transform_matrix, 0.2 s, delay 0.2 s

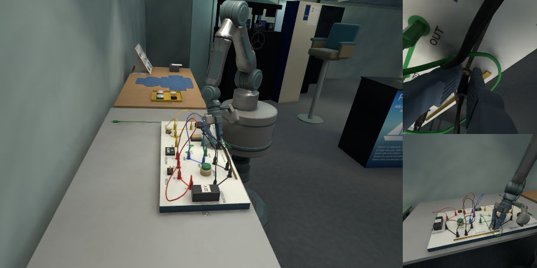R 118 401 52, -30 31 -90, -77 -64 4, 11. Base. Camera 5 1490 629, 17 -88 -44, -97 -22 7
matrix: 0.563 -0.769 -0.303 0.118 -0.705 -0.639 0.309 0.401 -0.431 0.039 -0.901 0.052; gripper: 0.011
base: 0.000 0.000 0.000

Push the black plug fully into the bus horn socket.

matrix: 0.566 -0.769 -0.296 0.116 -0.708 -0.638 0.304 0.402 -0.423 0.037 -0.906 0.057; gripper: 0.026
